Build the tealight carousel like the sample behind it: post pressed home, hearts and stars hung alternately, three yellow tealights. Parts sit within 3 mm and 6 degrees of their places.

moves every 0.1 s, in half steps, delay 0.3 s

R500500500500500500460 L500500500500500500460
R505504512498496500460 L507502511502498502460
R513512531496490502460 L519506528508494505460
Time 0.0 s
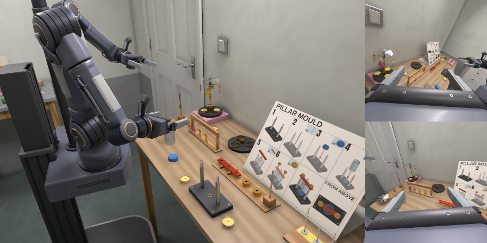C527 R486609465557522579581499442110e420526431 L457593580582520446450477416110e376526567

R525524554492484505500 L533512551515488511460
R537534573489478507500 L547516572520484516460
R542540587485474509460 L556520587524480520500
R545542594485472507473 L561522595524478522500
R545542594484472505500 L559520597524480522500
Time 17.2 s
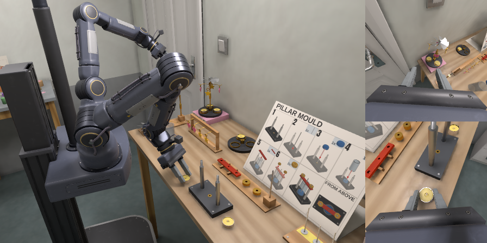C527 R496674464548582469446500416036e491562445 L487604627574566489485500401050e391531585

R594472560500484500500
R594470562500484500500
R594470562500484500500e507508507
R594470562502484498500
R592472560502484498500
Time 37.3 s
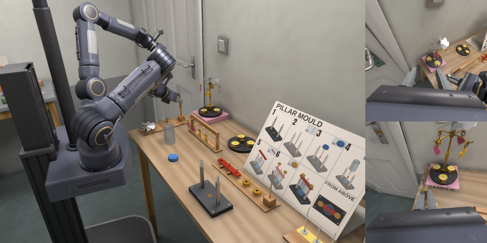C527 R493648596559561553567500426004e477570502 L486604627574566489485500401050e391531585

R500452498
R501454494
R520474474
R542490448502502500500
R562502428502504500500
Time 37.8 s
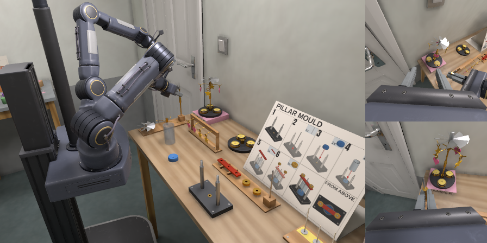C527 R493638596559561553567500426004e476564499 L486604627574566489485500401050e391531585

R571504415500504500500
R574504411498504500500
R573504413500504500500
R574504411500504500500
R576504411500504500500
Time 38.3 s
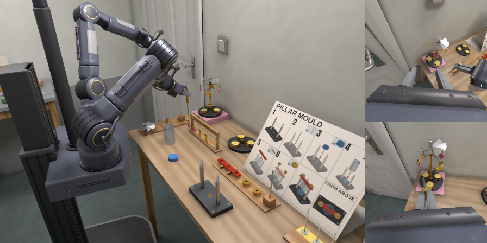C527 R505635583560560553566500425004e481559486 L487604627574566489485500401050e391531585

R576502409
R576502411500504500500
R573504413500504500500
R573504413500504498500
R573504413500504498500
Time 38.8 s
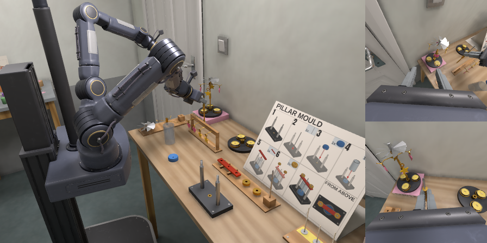C527 R524637560561560551563500423004e486556466 L486604627574566489485500401050e391531585

R569502420
R553502437500502500500
R536500455500502500500
R516498476
R505498492
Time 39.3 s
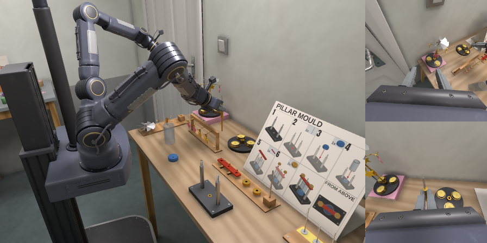C527 R543638538563560549561500421004e487556449 L486604627574566489485500401050e391531585

hold
hold
hold
hold
R521500488
R546504476
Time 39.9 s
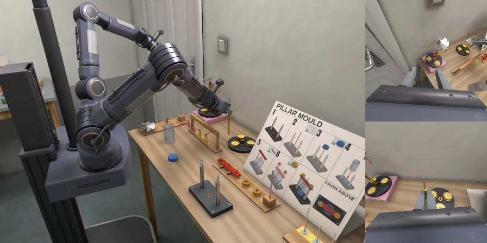C527 R548638532564560548560500420004e487556446 L486604627574566489485500401050e391531585

R565506468
R563508468
R546510476
R523514486
R505514493
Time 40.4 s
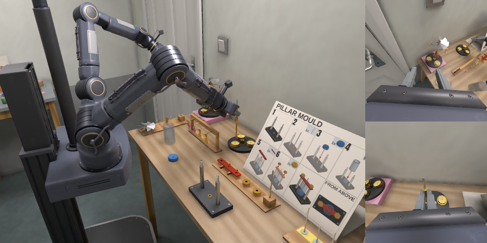C527 R558640528564560548560500420004e488557445 L487604627574566489485500401050e391531585

R500512498
R498510498
R498510498
hold
hold
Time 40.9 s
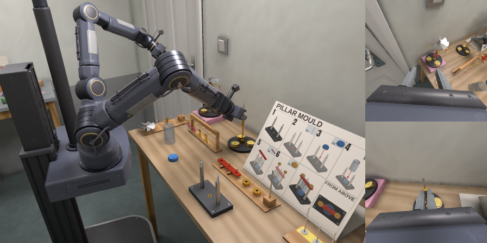C527 R563643525564560548561500420004e490561445 L486604627574566489485500401050e391531585

hold
R498506498
R500514498
R500518498502500500500
R498518500
R498520500
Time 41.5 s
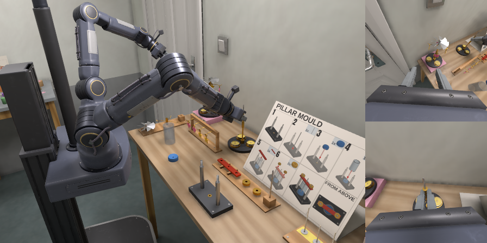C527 R563645525564560548560500420004e491563444 L486604627574566489485500401050e391531585

R498526500
R498528498
hold
hold
R496512498
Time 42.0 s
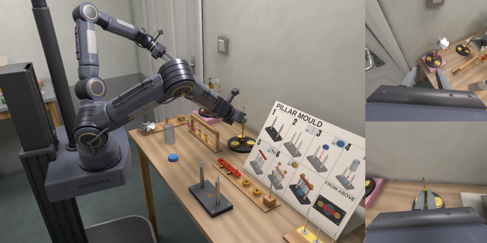C527 R563647525565559549560500420005e493567442 L486603627574566489485500401050e391531585

R496498498
R496494498
hold
R496494498498500502500 L496496498500500500500
hold
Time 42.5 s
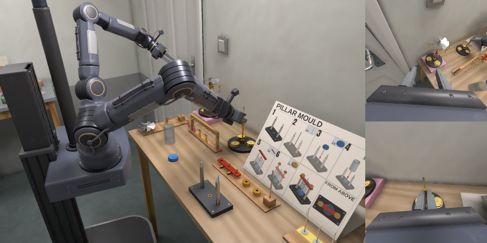C527 R563647525564559549560500420005e493567441 L487604627574566489485500401050e391531585

hold
hold
R498498498
R498500498500500500525
hold
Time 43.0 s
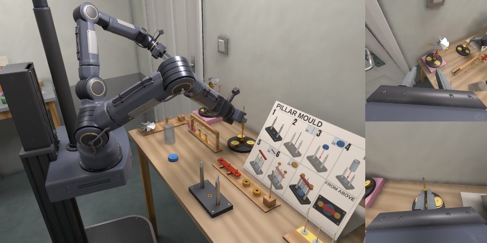C527 R563646525563560548560500420004e492565443 L487603627574566489485500401050e391531585

hold
hold
hold
hold
R496498496
R483488489
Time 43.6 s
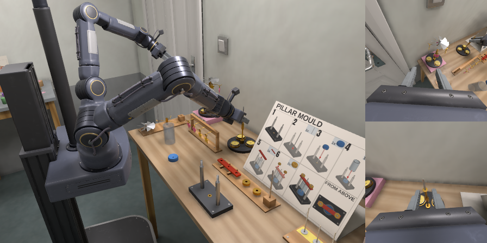C527 R563647525564560548560500420029e492565443 L487603627574566489485500401050e391531585

R470474479
R457462464
R444456457500500500504
R430456456
R419462465
R411482498500496500500
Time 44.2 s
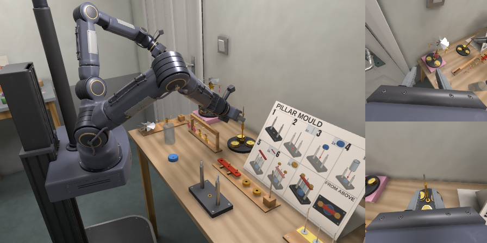C527 R557641520564560548560500420029e488560438 L487603627574566489485500401050e391531585

R411502536500494500500
R413516562498492502500
R416520572498492502500
R416522574500492502500
R418522574500492502500
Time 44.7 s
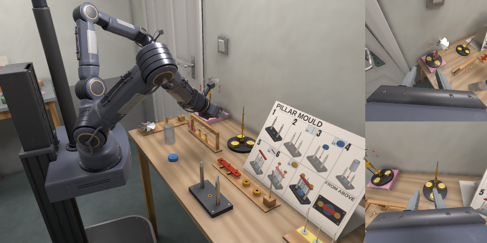C527 R535636520562560550563500422033e480552431 L486603627574566489485500401050e391531585

R418522572498492500500
R418522572498492500500
R418522570500492502500
R420520569500492502500
R418520572500492500500
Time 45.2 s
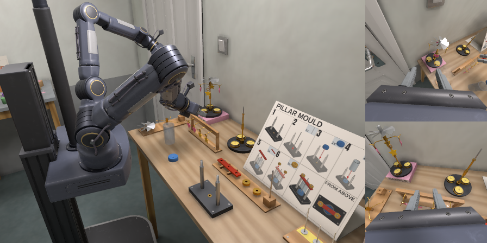C527 R514642540558562553568500427033e487557445 L487603627574566489485500401050e391531585

R420520571500492500500
R420522569498492502500
R420520569498494502500
R420520569500494500500
R420522569500492500500
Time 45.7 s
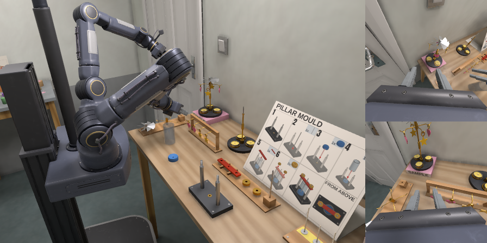C527 R493648559553563557573500432033e491564467 L486604627574566489485500401050e391531585

R423524565500492500500
R433526556500492502500
R455532536500494502500
R479532516500496500500
R494522503
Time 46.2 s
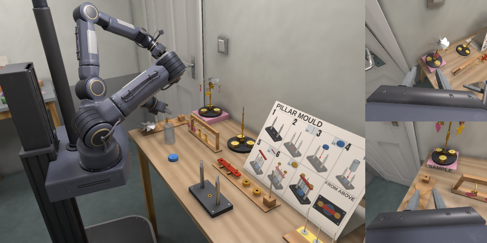C527 R473654577549564560577500436033e486571491 L486604627574566489485500401050e391531585

R498506498500498500500
hold
hold
R507516511
R518532524
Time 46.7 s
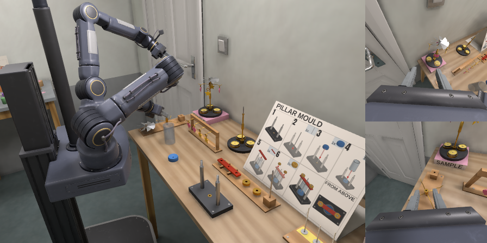C527 R469660581547564561579500439033e484577498 L487604627574566489485500401050e391531585

R518540526
R514534517
R505520508
hold
hold
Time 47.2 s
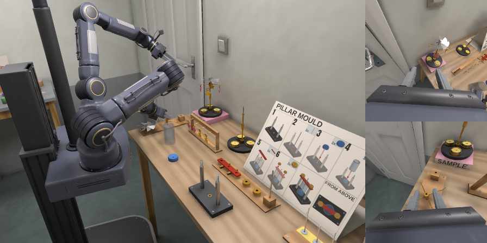C527 R472666586547564561579500439033e484582501 L487604627574566489485500401050e391531585

R500498498500500500476
R500498498
hold
hold
hold
hold
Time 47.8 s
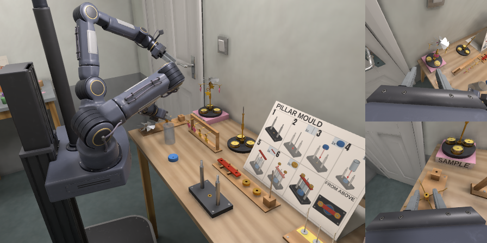C527 R473668587547564561579500439033e484584502 L486604627574566489485500401050e391531585

R498498498500500500497
hold
R498496498
R498482498
R498466498
R498456498
R501456494
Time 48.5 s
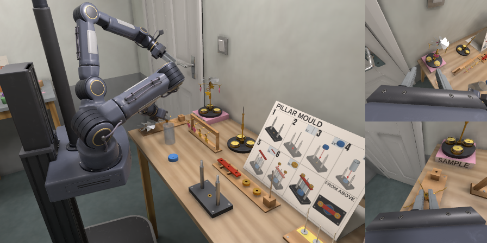C527 R473668587547564560579500439011e484584502 L487604627574566489485500401050e391531585

R520452482500504500500
R541450464500508500500
R558440451500512500500
R571432441500516500500
R575434437500516500500
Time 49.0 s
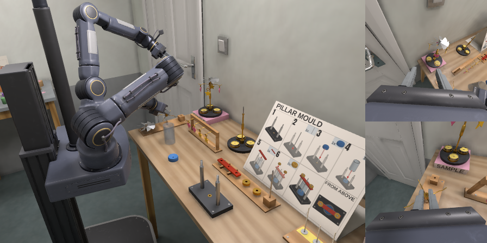C527 R475658585548564560578500438011e484576497 L486604627574566489485500401050e391531585

R577438435500516500500
R580442433500516500500
R584448430500516500500
R586458428500516500500
R588464426500516500500
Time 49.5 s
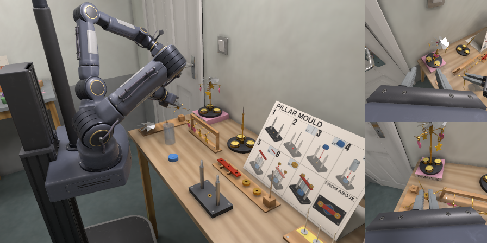C527 R492642571555564554570500429011e487563478 L486604627574566489485500401050e391531585

R588468426500516498500e498484428
R590472426500516498500
R592474424500516500500
R590476424500516500500
R588476426500516500500
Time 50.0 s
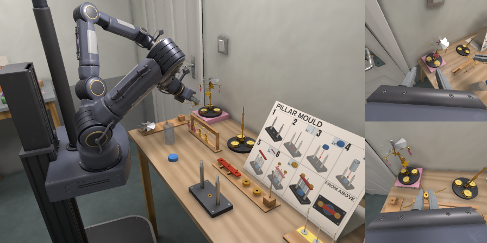C527 R515631552562564545559500419011e486554458 L486604627574566489485500401050e391531585

R588476426500516500500
R586476426500514498500
R580478429500514498500
R559482447500512500500
R545486462500508500500
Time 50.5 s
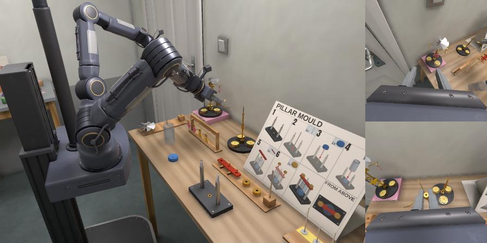C527 R538625533567565536547500412011e483551444 L486604627574566489485500401050e391531585

R520492480
hold
R498498498
hold
R500500502
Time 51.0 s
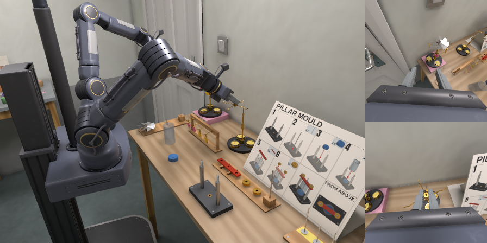C527 R553621520570564530539500408011e481551438 L487604627574566489485500401050e391531585

R517500507502502500500
R533500513502506500500
R544500518500506500500
R542500518500504500500
R527506512
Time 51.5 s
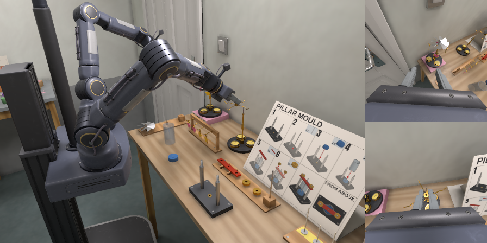C527 R556621521571564530538500408011e482552439 L486603627574566489485500401050e391531585

R512512505500502498500
R502516500
R500520498
R500528498
R498534500e516522501
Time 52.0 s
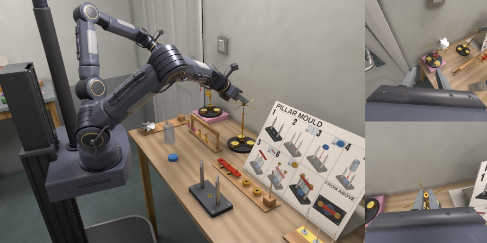C527 R563624525572564527536500407011e487557444 L487603627574566489485500401050e391531585

R498536500
R498532500
R500518500
hold
hold
